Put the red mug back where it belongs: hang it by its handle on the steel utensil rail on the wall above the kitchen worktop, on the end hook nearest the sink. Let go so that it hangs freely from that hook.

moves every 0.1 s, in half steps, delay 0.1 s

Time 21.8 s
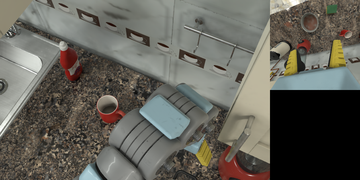C563 R513695312500600500412500547092e474638272

hold
R494508505500494498500
R483520514500482498500
R469544526498466496500
R456566539495450494500
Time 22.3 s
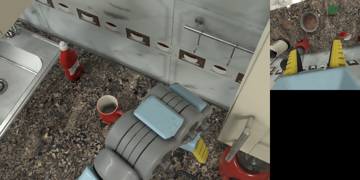C563 R510698314501600500408501539092e473642272

R445578546495440494500
R441578549497436494500
R441578549497436494500
R439578549495436494500
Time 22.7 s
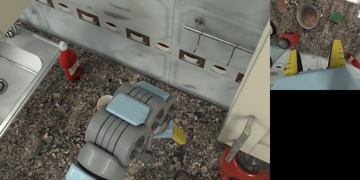C563 R498716324507600497400506494092e466654277

R435572548493436495500
R431570546491436495500
R425566547487436495500e444542542
R421560547485438496500
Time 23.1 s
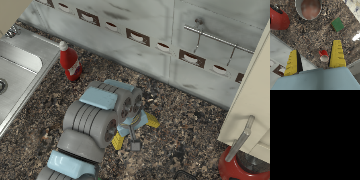C563 R484731334512599495416508447092e455662284

R419560545485440494500
R424558543487440493500
R425562547489440493500
R428566544491440491500e435546533
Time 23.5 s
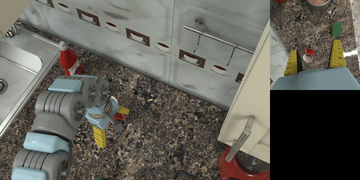C563 R466745344519598491450502414092e441668295

R431570546497440490500e438548521
R433576546499440492500e442538521
R437574547501442492500
R440572541501446492500
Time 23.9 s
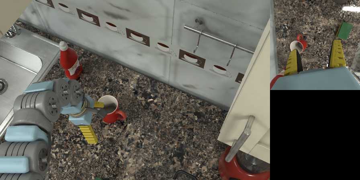C563 R451762354528596498493500400092e428677302

R451556534501456494500
R468538522502470496500e470506515
R485518514504484498500e483498510
R496506504e494498503
